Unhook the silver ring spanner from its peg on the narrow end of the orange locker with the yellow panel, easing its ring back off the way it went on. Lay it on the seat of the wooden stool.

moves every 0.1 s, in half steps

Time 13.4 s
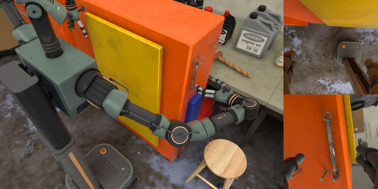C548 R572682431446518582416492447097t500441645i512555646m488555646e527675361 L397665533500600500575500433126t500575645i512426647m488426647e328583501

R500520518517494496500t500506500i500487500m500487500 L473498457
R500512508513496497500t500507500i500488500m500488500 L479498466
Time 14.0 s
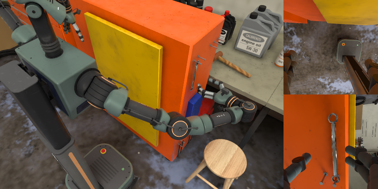C548 R572686434444511582418500443063t500454646i512535647m488535647e528676368 L393666525500600500575500433126t500575645i512426647m488426647e318593502

Rt500509500
Rt500501500i500499500m500499500
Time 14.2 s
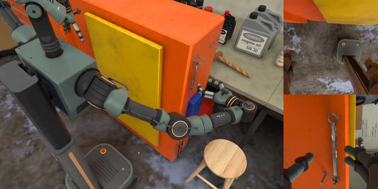C548 R572686434444511582418500443057t500459646i512533647m488533647e528676368 L393666525500600500575500433126t500575645i512426647m488426647e318593502

Rt500508499i500492499m500492499
Rt500503500i500499500m500499500 L497498497
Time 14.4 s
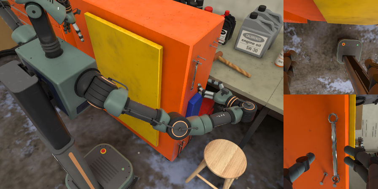C548 R572686434444511582418500443054t500461645i512532646m488532646e528676368 L393665525500600500575500433126t500575645i512426647m488426647e318593502

Rt500505500 L495498497
Rt500506500i500498500m500498500
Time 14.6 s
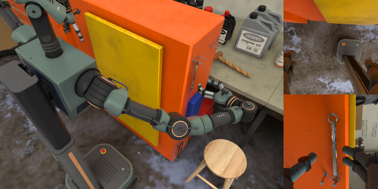C548 R573686434444511582418500443049t500464645i512531646m488531646e528676368 L393665525500600500575500434126t500575645i512426647m488426647e318594502

Rt500502500i500501500m500501500
Rt500501500i500501500m500501500
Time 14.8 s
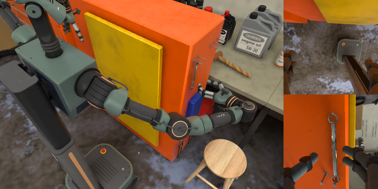C548 R572686434444511582418500443046t500467645i512531646m488531646e528676368 L393665525500600500575500433126t500575645i512426647m488426647e318594502

hold
R493496505502498500500t500505500i500495500m500495500
R482492516505496503500i500495500m500495500 L496498499
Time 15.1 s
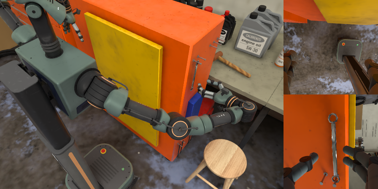C548 R572686434443510582418500443046t500468645i512531646m488531646e528677368 L393665525500600500575500433126t500575645i512426647m488426647e318594502

R471488528507496506500
R465486535507494506500t500505500i500495500m500495500
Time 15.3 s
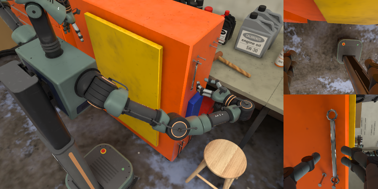C548 R569685437442507581419500442038t500472645i512527646m488527646e527678368 L393665525500600500575500433126t500575645i512426647m488426647e318594502

R466486533507494506500t500505500i500495500m500495500
R469490530507496504500t500505500
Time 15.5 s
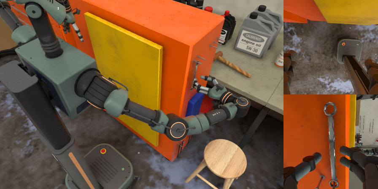C548 R566683441440504580420500440033t500474645i512524646m488524646e526680369 L393665525500600500575500433126t500575645i512426647m488426647e318594502

R477494521t500505500i500495500m500495500
R483496512t500505500i500496500m500496500
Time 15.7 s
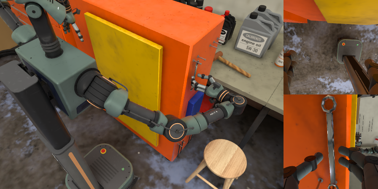C548 R564683443439502579421500439029t500477645i512522646m488522646e524682368 L393665525500600500575500433126t500575645i512426647m488426647e318594502

R490496506t500505500i500496500m500496500
R494498501t500505500i500495500m500495500
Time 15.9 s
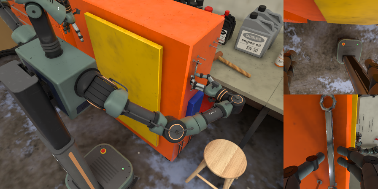C548 R562682444439502579421500439022t500480645i512519646m488519646e524683368 L393665525500600500575500433126t500575645i512426647m488426647e318594502

Rt500505500
Rt500505500i500495500m500495500
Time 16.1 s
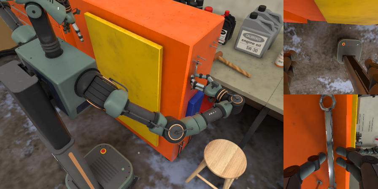C548 R562683444439502579421500439016t500483645i512517646m488517646e524683368 L393665525500600500575500433126t500575645i512426647m488426647e318594502

Rt500505500i500495500m500495500
Rt500505500i500495500m500495500
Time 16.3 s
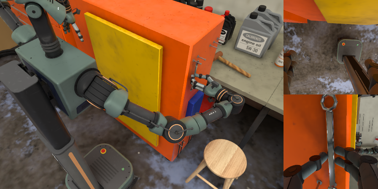C548 R562683444439502579421500439012t500486646i512515647m488514647e524683368 L393665525500600500575500433126t500575645i512426647m488426647e318594502

Rt500501500i500499500m500499500
Rt500512494i500491496m500491496
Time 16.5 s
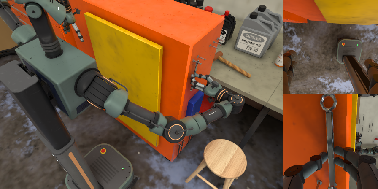C548 R562683444439502579421500439011t500486646i512514647m488514647e524683368 L393665525500600500575500433126t500575645i512426647m488426647e318594502

Rt500524487i500482491m500482491
Rt500531480i500475487m500475487
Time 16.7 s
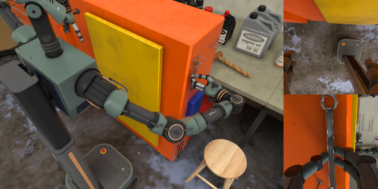C548 R562683444439502579421500439008t500488645i512513646m488513646e524683368 L393665525500600500575500433126t500575645i512426647m488426647e318594502

Rt500529482
R498496498
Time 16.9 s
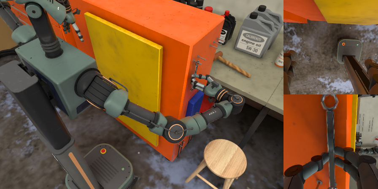C548 R562683444439502579421500439006t500489644i512513646m488513646e524683368 L393665525500600500575500433126t500575645i512426647m488426647e318594502

R500492498i500475487
R506490493
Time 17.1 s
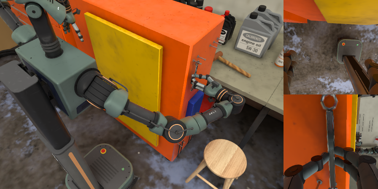C548 R562682444439502579421500439006t500489644i512513646m488513646e524683368 L393665525500600500575500433126t500575645i512426647m488426647e318594502

R511492486
R517496481
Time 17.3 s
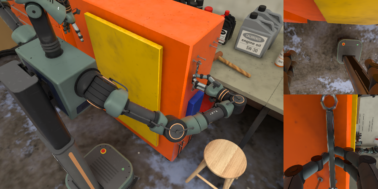C548 R564682443439502579421500439006t500489644i512513646m488513646e525682368 L393665525500600500575500433126t500575645i512426647m488426647e318594502

R519496480
R519498480
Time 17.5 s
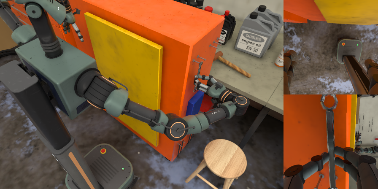C548 R566681441439502579421500439006t500489644i512513646m488513646e526680369 L393665525500600500575500433126t500575645i512426647m488426647e318594502

R521502480496502499500
R523510481491506496500
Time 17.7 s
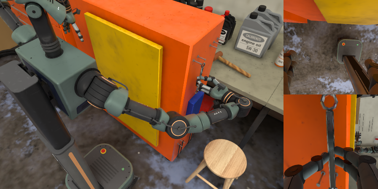C548 R569682439440503580420500440006t500489644i512513646m488513646e527678371 L393665525500600500575500433126t500575645i512426647m488426647e317594502

R530518476485510493500
R537526474480514489500
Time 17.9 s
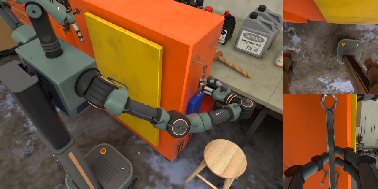C548 R572684437443509581418499443006t500489644i512513646m488513646e528676370 L393665525500600500575500433126t500575645i512426647m488426647e317594502

R544532469474518486500
R549534466471520485500
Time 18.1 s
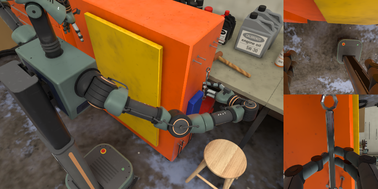C548 R577688434449519584415498448006t500489644i512513646m488513646e529674369 L393665525500600500575500433126t500575645i512426647m488426647e317594502

R548534468469518485500
R546536469469518485500
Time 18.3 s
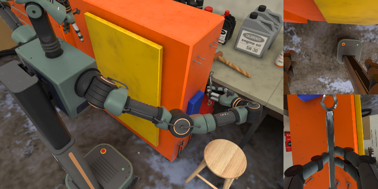C548 R582691431454528584412497453006t500489644i512513646m488513646e530672369 L393665525500600500575500433126t500575645i512426647m488426647e317594502

R543534473469518485500
R541534472469518485500
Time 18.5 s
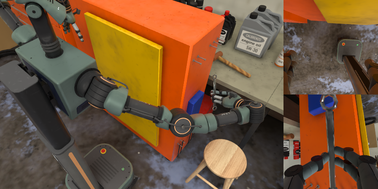C548 R588697427463543583408497461006t500489644i512513646m488513646e531671368 L393665525500600500575500433126t500575645i512426647m488426647e317594502

R541532474469518485500
R540532476469518485500
